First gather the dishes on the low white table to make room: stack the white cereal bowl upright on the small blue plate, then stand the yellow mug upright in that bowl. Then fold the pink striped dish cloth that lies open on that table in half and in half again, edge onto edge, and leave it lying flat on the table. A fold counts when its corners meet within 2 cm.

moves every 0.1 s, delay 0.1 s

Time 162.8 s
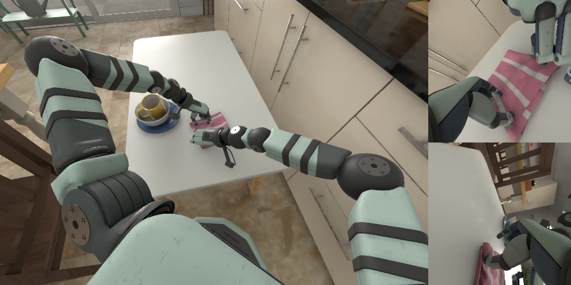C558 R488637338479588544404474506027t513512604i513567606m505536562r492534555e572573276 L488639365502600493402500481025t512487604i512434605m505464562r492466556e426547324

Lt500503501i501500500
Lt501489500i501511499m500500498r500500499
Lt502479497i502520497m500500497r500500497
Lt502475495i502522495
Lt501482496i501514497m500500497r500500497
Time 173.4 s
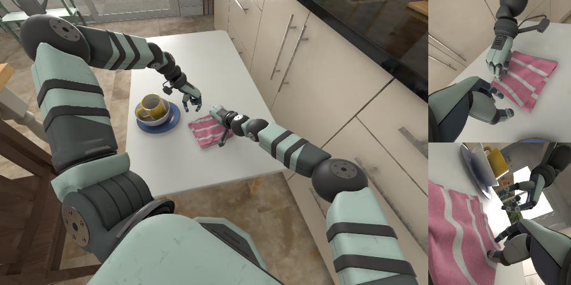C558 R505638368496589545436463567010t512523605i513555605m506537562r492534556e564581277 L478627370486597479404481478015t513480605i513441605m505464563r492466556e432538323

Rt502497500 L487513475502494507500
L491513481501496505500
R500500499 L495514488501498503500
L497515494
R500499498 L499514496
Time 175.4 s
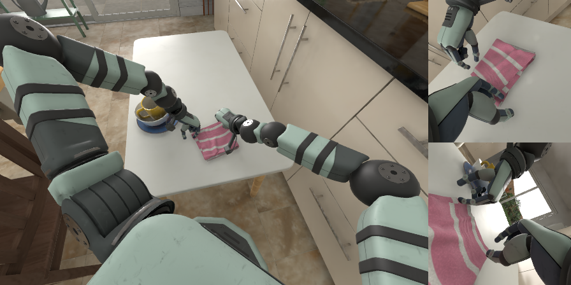C558 R510629359495589545436463567010t513523604i513555605m506537562r492534556e576575274 L477638346478596481409473469015t513480605i513442606m505464563r492466556e424536318

Re497502501 Li500497500
hold
hold
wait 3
R501500500
hold
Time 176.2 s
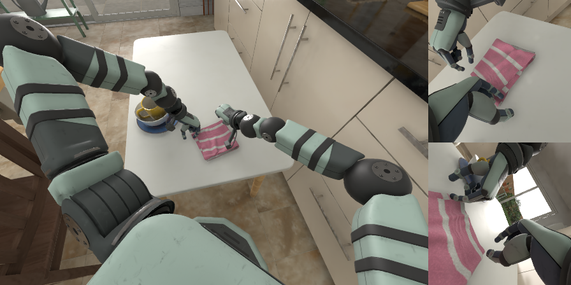C558 R510629361495589545436463567010t513523604i513555605m506537562r492534556e576575274 L477638346478596481409473469015t513480605i513441605m505464563r492466556e424536318

hold
hold
R499505504
R499512508
R500513506
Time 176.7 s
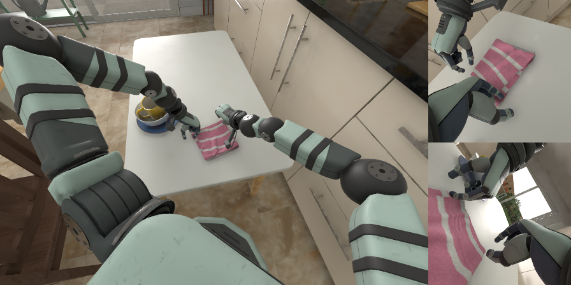C558 R510631363495589545436463567010t513523604i513555605m506537562r492534556e575576274 L477638346478596481409473469015t513480605i513441605m505464563r492466556e424536318

R500511502
R501511500
R501510500
R503506501
R506502502 Li499497501
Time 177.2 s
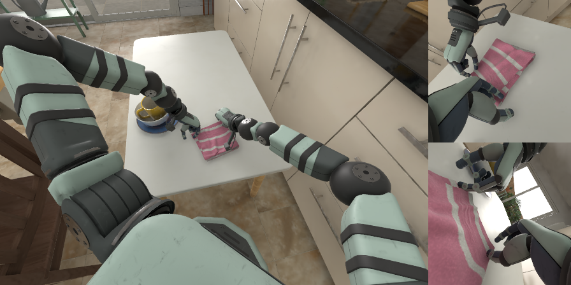C558 R511637364495589545436463567010t513524604i513555605m506537562r492534556e572580275 L477638346478596481409473469015t513480605i513441605m505464563r492466556e424536318

R507501502
R508500502t499499501
R507500503t499498501
R507500503
hold
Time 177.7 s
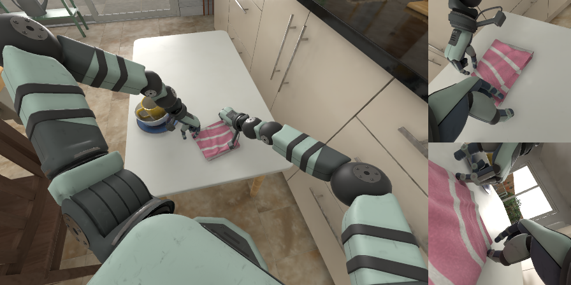C558 R514638366496589545436463567010t513523605i513555605m506537562r492534556e573580275 L477638346478596481409473469015t513480605i512441605m505464563r492466556e424536318

Li500497501
hold
Li500497500
R501498499 L499501499
R501490499
R498483498 L499502499
R490485494e500494500
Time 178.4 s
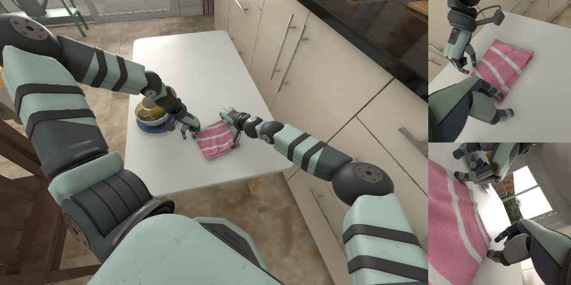C558 R515636366495589545436463567010t512523605i513555605m506537562r492534556e573579275 L477638346478596481409473469015t513480605i513441605m505464563r492466556e424536318

R484492490t501500500e498499501 Le500503502
R486501491
R491508494
R496512497
R499513499
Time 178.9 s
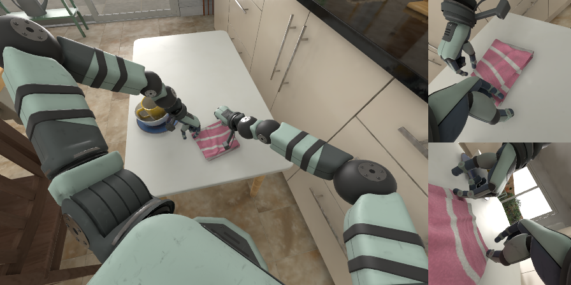C558 R509634363495589545436463567010t513523605i513555605m506537562r492534556e573578275 L477638346479596481409474469015t513480605i513442605m505464563r492466556e424537318

R502508500 Li500496501
R505502501
R507502502t500499500
R507502503t499499500 Li499496501
R507501503
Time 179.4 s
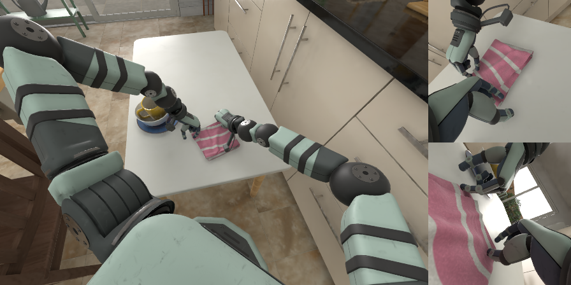C558 R510638363495589545436463567008t514525604i513555605m506537562r492534556e572581275 L477638346479596481409474469015t513480605i513441605m505464563r492466556e424537318

R508501503t498497500
R508501503t498496500
R507501502
Rt499495501
R502500500t499495501
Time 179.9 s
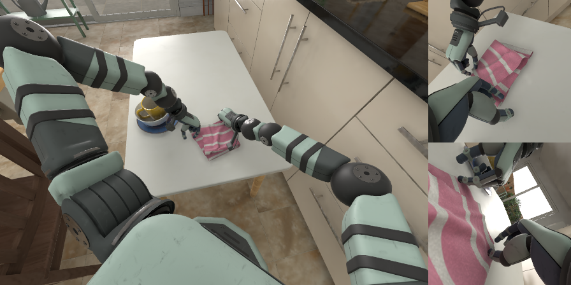C558 R513638365495589545436463567008t512525604i513555605m506537562r492534556e573580275 L477638346479596481409474469015t513480605i513442606m505464563r492466556e424537318

hold
Li499495500
Rt500495501
L499500499
Rt500495502 L499493499
L500486501500499501500
L502484508501498501500i500500501
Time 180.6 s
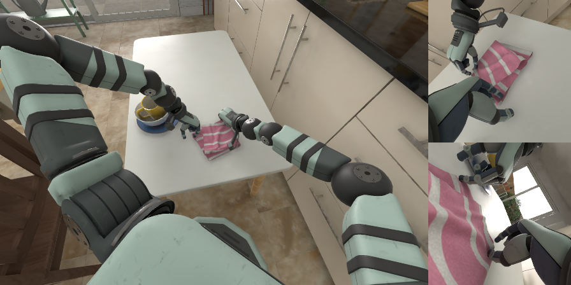C558 R514638365495589545436463567009t512524605i513555605m506537562r492534556e573580275 L477635346478596481409473468017t513480605i512437606m505464563r492466556e424535317

Rt500495501 L503486516502497501500i501503500
L504490521502496501500i501504500
L504493521502496501500
L502496513
Rt501495500
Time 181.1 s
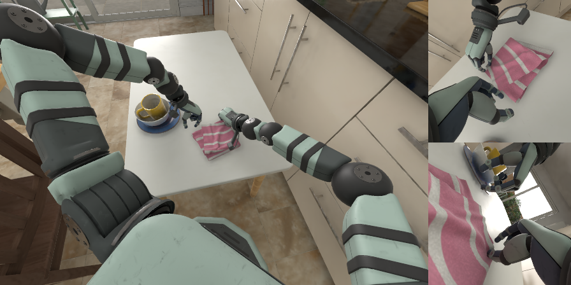C558 R513638365495589545436463567010t512524605i513555605m506537562r492534556e573580275 L478631355478596483412473462015t513480605i513441606m505464563r492466556e427533317

L500499499
hold
L501501498
Rt501495501 L501507494
L501513491
L500513493
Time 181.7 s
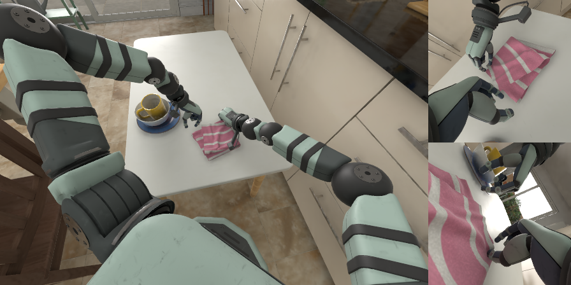C558 R514638365495589545436463567010t512523604i513555605m506537562r492534556e573580275 L478632355478596483412473462015t513480605i513441606m505464563r492466556e428533318

L500510496
L500507497
L500505499
hold
L501500499
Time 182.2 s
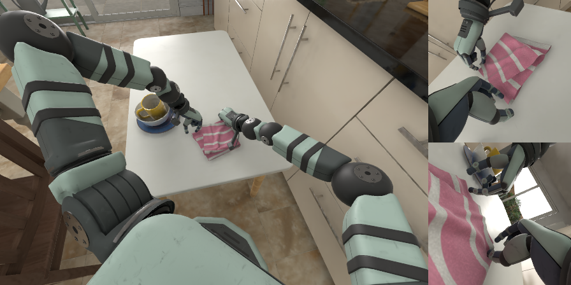C558 R514638365495589545436463567010t512523604i513555605m506537562r492534556e573580275 L478638353478596483412473462015t513480605i513441606m505464563r492466556e428536320

hold
Li500500499
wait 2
L499500499
hold
L498500498
L497499497
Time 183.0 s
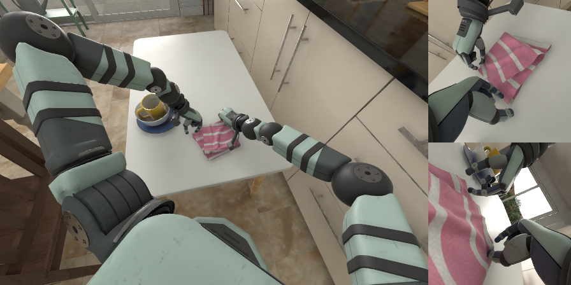C558 R514638365495589545436463567010t512523604i513555605m506537562r492534556e573580275 L478638353478596483411473462015t513480605i513441605m505464563r492466556e428536320

L496499497i500500501
L496500497
L497500497
L496500497
Rt501495501 Li500501500
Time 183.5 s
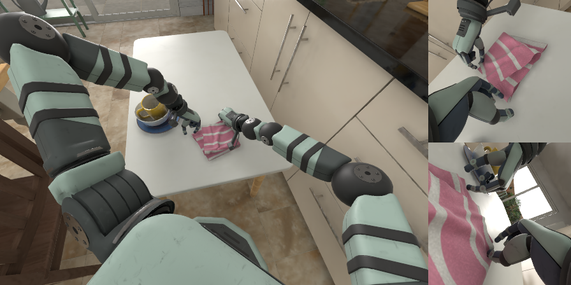C558 R514638365495589545436463567010t513523604i513555605m506537562r492534556e573580275 L477638352478596483411473462016t513480605i513440606m505464563r492466556e426536319

Li500502499
hold
Li499502499
hold
L500498500
L500494500i500499501e497500499
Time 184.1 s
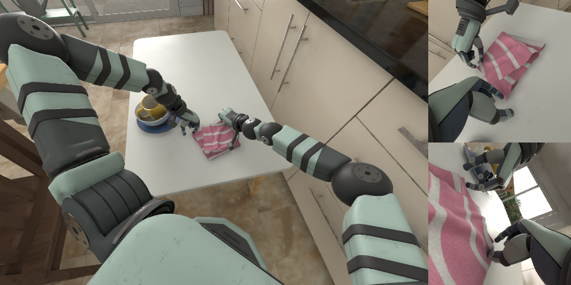C558 R514638365495589545436463567010t513523604i513555605m506537562r492534556e573580275 L476638351478596483411473462015t513480605i512442605m505464563r492466556e426536319

L501489500
L505490503
L510492506
Rt501496501 L512495508
L512497507
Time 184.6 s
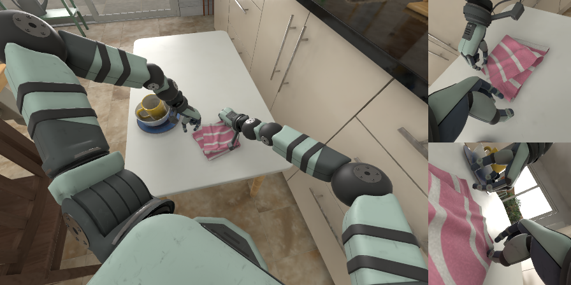C558 R514638365495589545436463567010t513523604i513555605m506537562r492534556e573580275 L478635353478596483411473462015t513480605i512441606m505464563r492466556e427535318

L507498504
L503499501
hold
hold
L498504495
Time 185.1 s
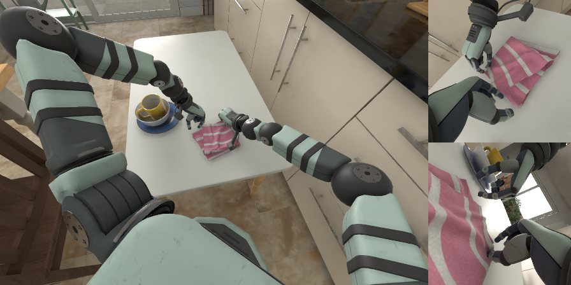C558 R514638365496589545436463567010t513523605i513555605m506537562r492534556e573580275 L481634355478596483411473462015t513480605i512441606m505464563r492466556e430535320

L497509492
L497509494
L499506497
hold
hold
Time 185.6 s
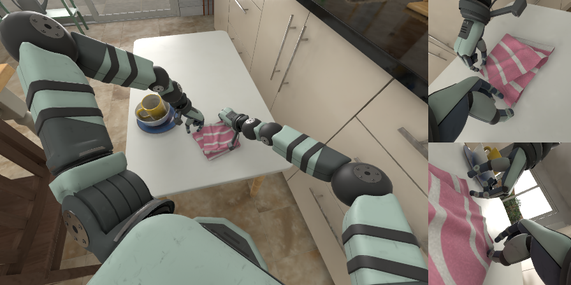C558 R514638365496589545436463567010t513523605i513555605m506537562r492534556e573580275 L480638353478596483412473462015t513480605i512441606m505464563r492466556e429536321

L500499500
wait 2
R501502499
hold
R502503500
R504503501
R504503501
R505502501
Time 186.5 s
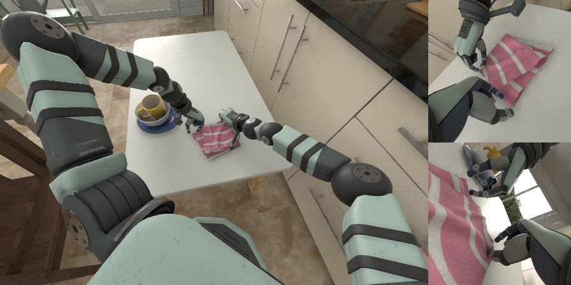C558 R514638366495589545436463567009t513524605i513555605m506537562r492534556e573580275 L480638354478596483411473462015t513480605i512441606m505464563r492466556e429536321

R504502501
R504502501t499494501
R503503500
Rt499494500
hold
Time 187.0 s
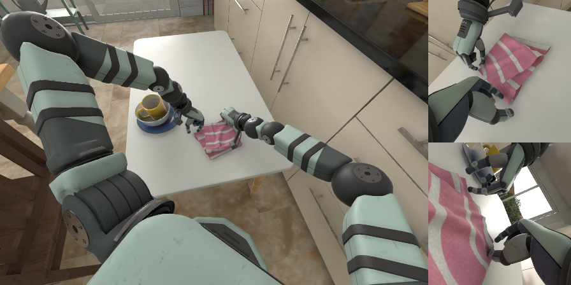C558 R516638366495589545436463567009t513524604i513555605m506537562r492534556e573580275 L480638354478596483411473462015t513480605i512441606m505464563r492466556e429536321

Rt499493501
L500500499
L500501499
Rt499493501 L500502499
hold
L500501499
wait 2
L498501498i501499499
Rt499493502 L496501497
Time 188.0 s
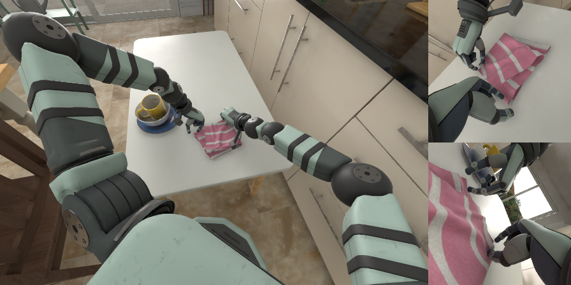C558 R516638366495589545436463567009t513524604i513555605m506537562r492534556e573581275 L480638354478596483411473462015t513480605i512442606m505464563r492466556e429537321

L495501497
Rt499492502 L495501498
Rt499492501 L495501498i500501500
L495501497
Li499502501
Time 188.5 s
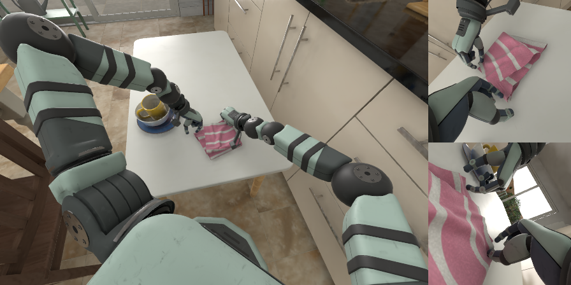C558 R516638366495589545436463567009t513524605i513555605m506537562r492534556e573580275 L478639353478596483411473462016t513480605i513440605m505464563r492466556e427537320

hold
hold
hold
L499496499
L500491500
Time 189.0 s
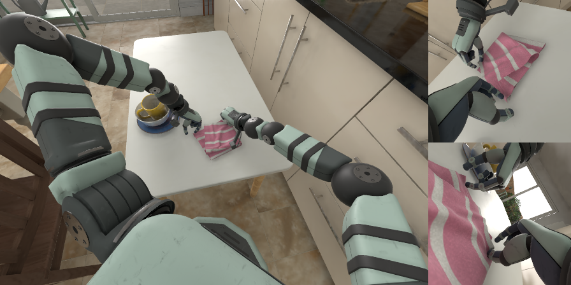C558 R516638367495589545436463567010t512523605i513555605m506537562r492534556e573581275 L478639353478596483411473462015t513480605i512442605m505464563r492466556e427537320

L503489504
L505489508
L507490511
Rt501494501 L508491511
L505494507
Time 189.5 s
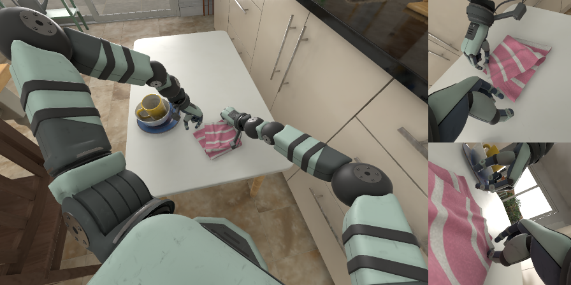C558 R516638366495589545436463567010t512523605i513555605m506537562r492534556e573580275 L479634356478596483411473462015t513480605i512442606m505464563r492466556e429534319

R501502499
hold
hold
R501497499t501494500
R501492499 L500500500
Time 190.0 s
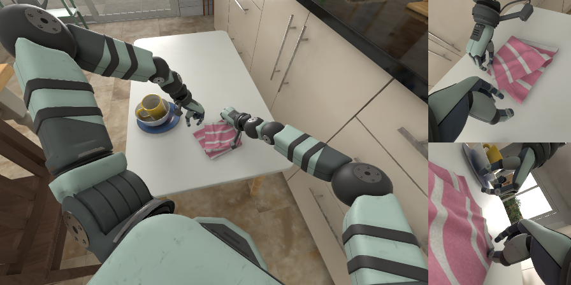C558 R516638366496589545436463567012t512521605i513555605m506537562r492534556e573580275 L481632358478596483411473462015t513480605i512442606m505464563r492466556e430534320

R496489502t501496500e497499501 L503500503
R491490504t500503500 L507500507
R488495506t500505500 L509501510
R487497507t500505500 L511501511
R489501505 L509501509
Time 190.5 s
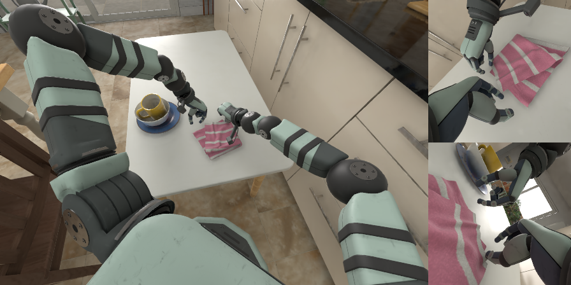C558 R512634369496589545436463567012t513521605i513555605m506537562r492534556e570579276 L484633361478596483412473462015t513480605i512442606m505464563r492466556e433534321

R492504502 L507500506
R495503500 L503500503
hold
hold
hold
R501500499 L502502498501500498500
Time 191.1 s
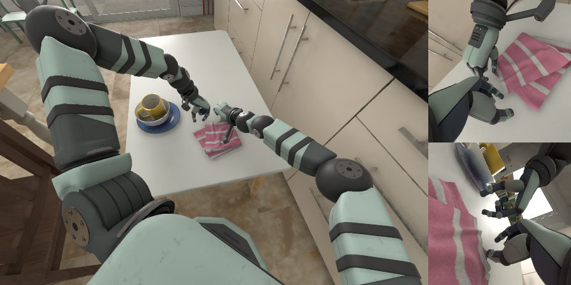C558 R509636370496589545436463567010t513523605i513555605m506537562r492534556e565580277 L486633364478596483411473462015t513480605i512442606m505464563r492466556e437535323

R501502499 L503505496502500495500
R500503499 L503507495503500494500
R499502499 L502507495503499495500
R500502499 L502506497502499496500
R501503499 L501506498
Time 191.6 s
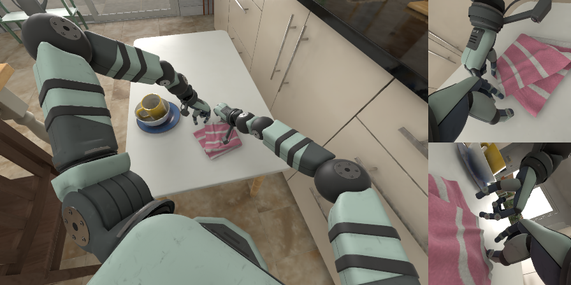C558 R509637370496589545436463567010t513523605i513555605m506537562r492534556e565581277 L487636363485598486410481461015t513480605i512442606m505464563r492466556e433538323

R500503499 L501505498
R500502499 L501504499
L500502499
Li500499500
Rt500499500 L499501499
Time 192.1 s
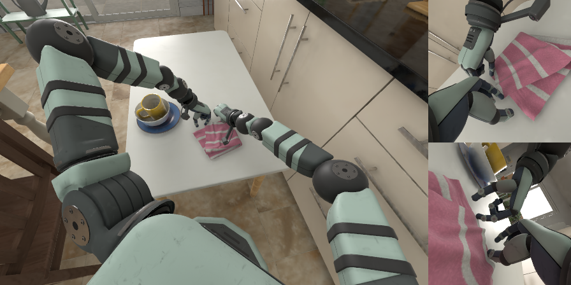C558 R509638371495589545436463567009t513524605i513555605m506537562r492534556e564582277 L488639363487598487410483461014t513480605i512442605m505464563r492466556e433540325

Li500498500
hold
L497501497
L495501495
L493501494i500498500e492504498
Rt501498500 L493501494e491504498
R501501499 L493501494e494502498
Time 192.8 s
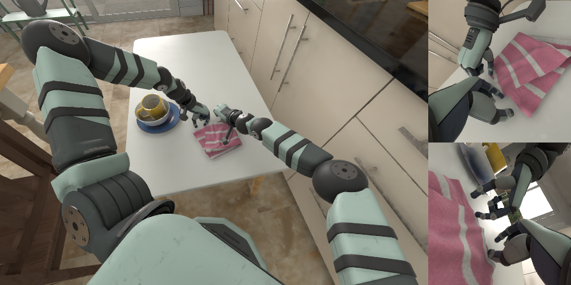C558 R509638371495589545436463567009t512524604i513555605m506537562r492534556e564582277 L486639362487598487410483461015t513480605i513441605m505464563r492466556e430541324

L493501494e495500498
L493501494i500501500e495501498
L493501494e495501498
Rt501497501 L492501494e495500497
L493501494i500501500e496500498
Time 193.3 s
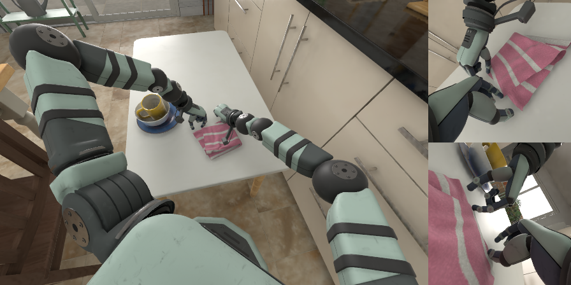C558 R509638370496589545436463567009t512524604i513555605m506537562r492534556e564582277 L483639359487598487410483461016t513480605i513440605m505464563r492466556e426541322

L493501494i500501500e495501498
Rt501497501 L493501494i500501500e495501497
L493501494e495501497
Rt501496501 L493501495i500501501e496501498
Le498500499
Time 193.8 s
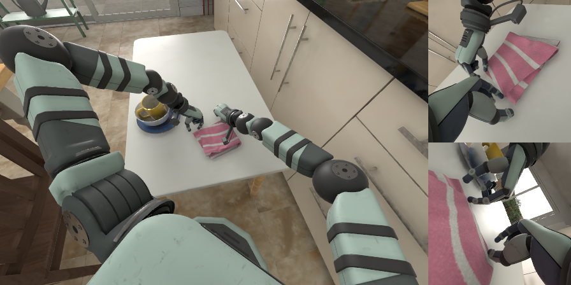C558 R509638371495589545436463567009t512524604i513555605m506537562r492534556e564582277 L480639357487598487410483461015t513480605i513441605m505464563r492466556e423541320

hold
L499501498499501500500i500501500
hold
hold
Rt501496501 L496501496
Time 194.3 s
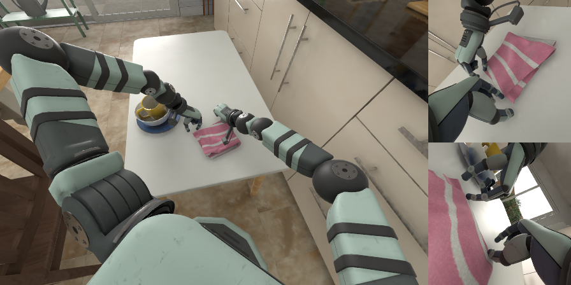C558 R509638371495589545436463567009t513524604i513555605m506537562r492534556e564582277 L479639356488598487409484462015t513480605i513442606m505464563r492466556e422541319

L494501495i500500499
Rt501495501 L493501495
L494501495
L494501495i500499500
L494500495
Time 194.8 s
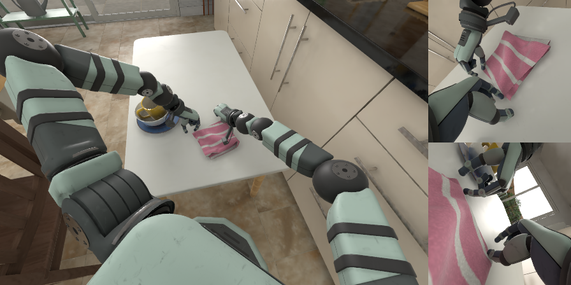C558 R509638371495589545436463567009t513524605i513555605m506537562r492534556e564582277 L476639355488598487409483461015t513480605i513442605m505464563r492466556e419541317

L496500496
hold
hold
L500500498i500499501
L500500497
L501500497
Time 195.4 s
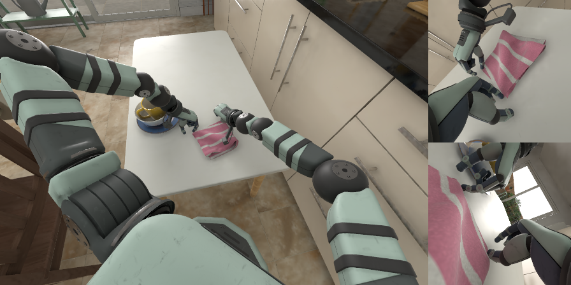C558 R509638371495589545436463567010t513524605i513555605m506537562r492534556e564582277 L475639354488598487409483461015t513480605i513441605m505464563r492466556e419541317

Rt501495501 L501500497
L501499497
L500498497
L501497498
L501496498
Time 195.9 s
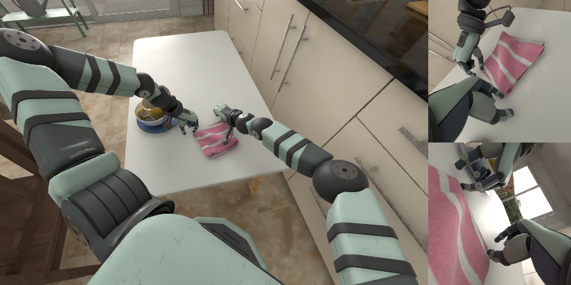C558 R509638371495589545436463567010t513524605i513555605m506537562r492534556e564582277 L475639353487598486409483461015t513480605i513441606m505464563r492466556e418540316

L501493500i500501500
Rt501495500 L501490501
L501489502
L501490502
Rt501495501
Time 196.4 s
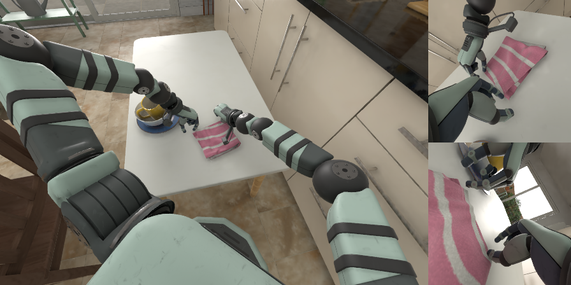C558 R509638371495589545436463567010t513523604i513555605m506537562r492534556e564582277 L476635353487598486409483462015t513480605i513441606m505464563r492466556e419538315

L500498500
hold
L500499499
L501499499
L507501497
L513504496
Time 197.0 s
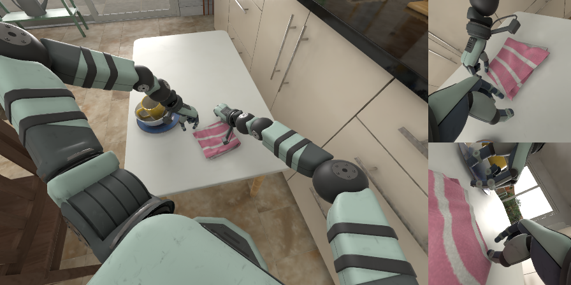C558 R509638371495589545436463567010t512523604i513555605m506537562r492534556e565582277 L477634353487598486409483461015t513480605i513441606m505464563r492466556e420538315

L513506497
L508507498
L503507498
L501507498
L499505498
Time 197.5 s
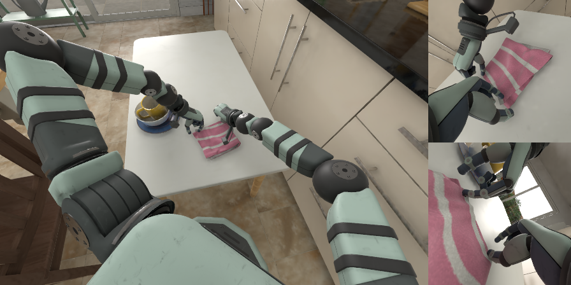C558 R509638371495589545436463567010t513523604i513555605m506537562r492534556e564582277 L481637352487598486409483462015t513480605i513441606m505464563r492466556e422539318

Rt502495502 L498501496
L497500494
L497501494i500499500
Rt501495501 L496501495
L496501495i500500499
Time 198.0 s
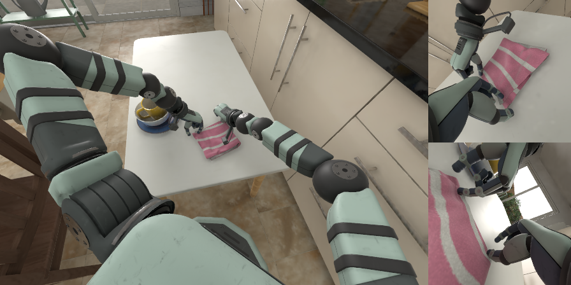C558 R509638371495589545436463567010t513523605i513555605m506537562r492534556e564582277 L480638351488598487409484462015t513480605i513441606m505464563r492466556e421539318

L496501495
L496501495
Rt501495500 L496500494i500502500
L497500494
Li500503500
